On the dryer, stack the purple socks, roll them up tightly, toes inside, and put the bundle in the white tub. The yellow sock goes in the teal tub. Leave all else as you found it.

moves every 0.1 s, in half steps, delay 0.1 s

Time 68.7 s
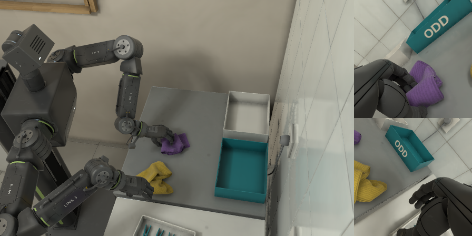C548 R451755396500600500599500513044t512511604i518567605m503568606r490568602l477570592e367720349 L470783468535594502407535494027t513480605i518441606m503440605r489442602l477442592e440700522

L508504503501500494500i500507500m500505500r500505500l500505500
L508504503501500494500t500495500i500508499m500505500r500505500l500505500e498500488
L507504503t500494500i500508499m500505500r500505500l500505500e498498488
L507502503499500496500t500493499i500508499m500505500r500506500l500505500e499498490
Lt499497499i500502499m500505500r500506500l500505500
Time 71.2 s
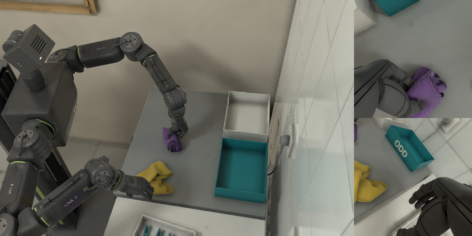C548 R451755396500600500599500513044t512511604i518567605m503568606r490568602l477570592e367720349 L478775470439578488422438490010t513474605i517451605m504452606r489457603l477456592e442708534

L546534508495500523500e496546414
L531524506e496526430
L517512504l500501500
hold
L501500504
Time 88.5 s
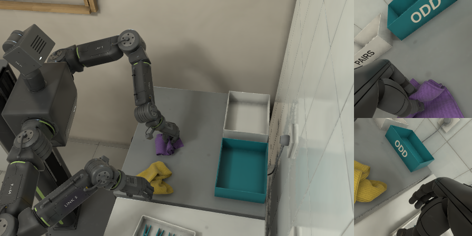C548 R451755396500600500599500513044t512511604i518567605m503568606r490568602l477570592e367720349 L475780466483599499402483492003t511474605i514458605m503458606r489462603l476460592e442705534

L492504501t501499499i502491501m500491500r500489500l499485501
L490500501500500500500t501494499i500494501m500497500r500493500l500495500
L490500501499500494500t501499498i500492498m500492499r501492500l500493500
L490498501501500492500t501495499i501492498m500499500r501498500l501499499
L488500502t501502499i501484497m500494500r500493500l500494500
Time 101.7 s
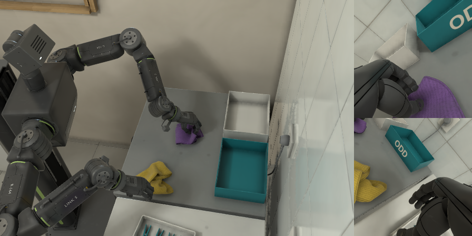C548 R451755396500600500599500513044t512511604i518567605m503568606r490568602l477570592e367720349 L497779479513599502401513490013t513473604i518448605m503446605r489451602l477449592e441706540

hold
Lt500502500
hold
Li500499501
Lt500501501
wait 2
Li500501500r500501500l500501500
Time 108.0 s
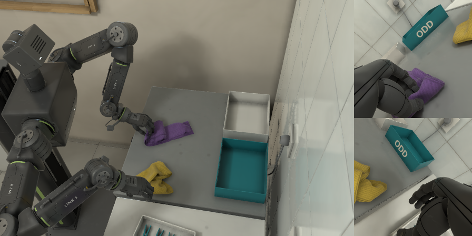C548 R451755396500600500599500513044t512511604i518567605m503568606r490568602l477570592e367720349 L450781481529596495406530517013t513473604i518448605m503448605r489449602l476447592e436687529

L504482501503498518500t500506500i500494500m500494500r500493500l500493500e495494551
L506476501503498522500t500501500i500499500m500499500r500498500l500497500e492492560
L506474501503498524500t500506500i500494500m500494500r500493500l501493500e493498562
L508472501503498524500t500502500i500498500m500498500r500498500l501498500e492500558
L512474500503498522500t500507500i500493500m500493500r500493500l500493500e492496544
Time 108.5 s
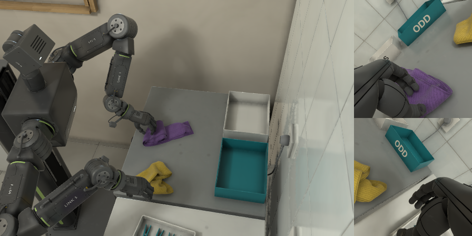C548 R451755396500600500599500513044t512511604i518567605m503568606r490568602l477570592e367720349 L451778481515599498403515516027t512480604i518441605m503441605r489440602l477439592e434686541

L516478500503498520500t500502500i500498500m500498500r500498500l500498500
L522484501503498518500t500507500i500493500m500493500r500493500l500493500
L526488500502498516500t500502500i500499500m500499500r500499500l500499500
L528490500502498514500t500507500i500494500m500494500r500494500l500494500
L530490500502496512500t500502500i500499500m500499500r500499500l500499500
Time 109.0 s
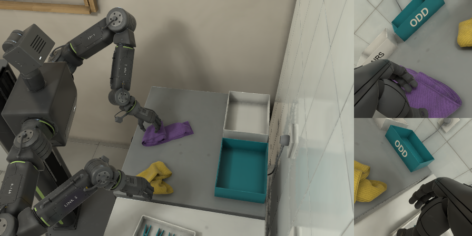C548 R451755396500600500599500513044t512511604i518567605m503568606r490568602l477570592e367720349 L454774481503600500401503515039t512486604i518435605m503435605r489434602l477433592e433684545

L530490500502496512500t500507500i500493500m500493500r500493500l500493500
L530492500500496512500t500506500i500494500m500494500r500494500l501497500
L520494501e498496498
Ll500498500e497496496
L502498502500500502500
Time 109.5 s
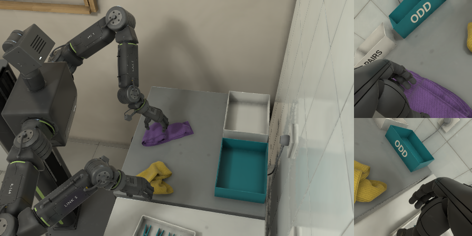C548 R451755396500600500599500513044t512511604i518567605m503568606r490568602l477570592e367720349 L460773481493600501401493513054t512494605i518427605m503427605r489427602l477427592e432683545

hold
hold
L498498502
hold
L495502507499492494500t501499500i500501500r500504500l500503500
L490510512500480486500t501494500i500503500m500502500l500503500
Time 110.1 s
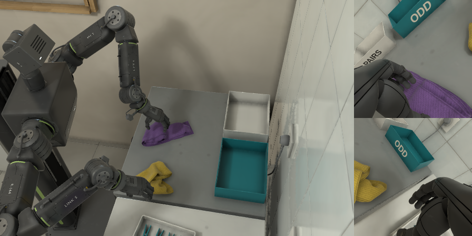C548 R451755396500600500599500513044t512511604i518567605m503568606r490568602l477570592e367720349 L461773481493600501401493513055t512494605i518427605m503427605r489427602l477426592e432683545

L484520518501470480500t500498500i500502500r500502500l500499499
L483526521501464478500t500495500i500505500m500505500r500505500l499499499
L484532518499468480500t500496500i500505500m500505500r500505500l499498498
L490538514500478486500i500505500m500505500r500505500
L495538509501488492500t500496500i500505500m500505500r500505500l500504498
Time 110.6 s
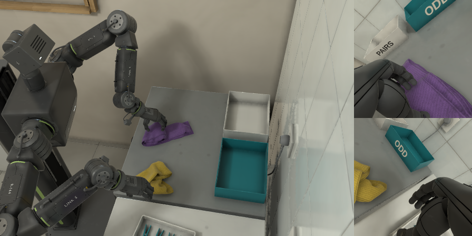C548 R451755396500600500599500513044t512511604i518567605m503568606r490568602l477570592e367720349 L459777484506600501400506492044t513489605i518433605m503432605r489434602l477431593e435687540

L499530504499494496500t500496500i500505500m500505500l500502499
L503518504t500496500i500505500m500505500r500505500l500505500
L505510503t500496500i500505500m500505500r500504500l500506500e503506493
L505504503t500496500i500505500m500505500r500505500e500500498
L507502503500500502500t500495500i500505500m500505500r500504500l500505500e503510508
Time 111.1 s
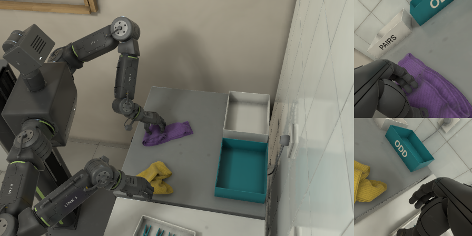C548 R451755396500600500599500513044t512511604i518567605m503568606r490568602l477570592e367720349 L459782484508600501401508488033t513484605i518439605m503439605r489440602l477437592e437690538

L507500503499500506500t500495500i500505500m500505500r500505500l500505500
L507500503499500510500t500495500i500505500m500505500l500505500
L507500503498500512500t500494500i500506500m500505500r500505500l500505500
L507500503498500512500t500494500i500506500m500505500l500505500
L508500503498500512500t500494500i500506500m500505500r500505500l500505500
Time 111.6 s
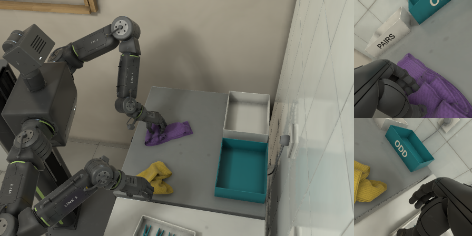C548 R451755396500600500599500513044t512511604i518567605m503568606r490568602l477570592e367720349 L461782485504600501401504488022t513479605i518445606m503445605r489446602l477444592e437691540

L507500503498500514500t500493500i500505500m500505500r500504500l500505500
L507500503498500512500t500493499i500507499m500505500r500505500l500505500
L505500503499500510500t500492499i500508499m500505500r500505500l500505500
L498494502497504508500t500491499i499508499m500506500r500506500l500505500
L490484499497508507500t500495499i499507499m500506499r500506500l500505500
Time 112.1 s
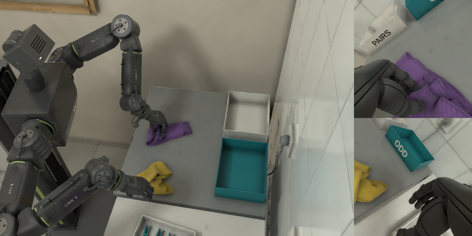C548 R451755396500600500599500513044t512511604i518567605m503568606r490568602l477570592e367720349 L462782485495600500401495488010t513474605i518452606m503451606r489453603l477452592e436691543

L479470497493514507500t500497499i499508498m500507499r500506500l500505500
L471456494491520507500i500508498m500507499r500506499l500505500
L471456494491520505500l500504500
L479468497t500493498i500504498m500505499
L490484497496506503500t500486496i499505498m500502498e493488505
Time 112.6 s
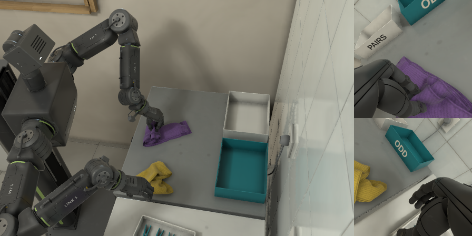C548 R451755396500600500599500513044t512511604i518567605m503568606r490568602l477570592e367720349 L458775484490599496400490499007t513477606i518458606m503458606r489461602l476459592e433687549

Lt501479494i499507497m501504497
L498498500t501475492i499508496m501504497
Lt501476493
hold
Lm500505498
Lt501476492i498509496
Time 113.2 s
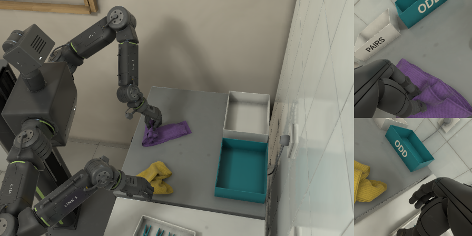C548 R451755396500600500599500513044t512511604i518567605m503568606r490568602l477570592e367720349 L457774483489599495401489501005t513476606i518459605m503458606r489461602l476460592e433686549

hold
hold
hold
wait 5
L490500501498506514500
L482500499496510529500
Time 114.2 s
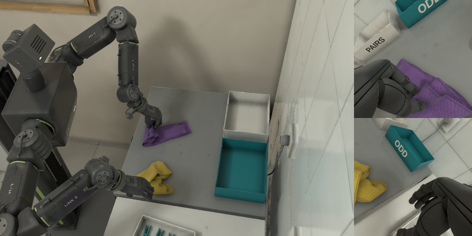C548 R451755396500600500599500513044t512511604i518567605m503568606r490568602l477570592e367720349 L457774483489599495401489501005t513474606i517456606m503458606r489461602l476460592e433686550

L475500497493514539500
L475500497492516544500
L479502497492514546500
L487506496492510546500
L503512495494504545500
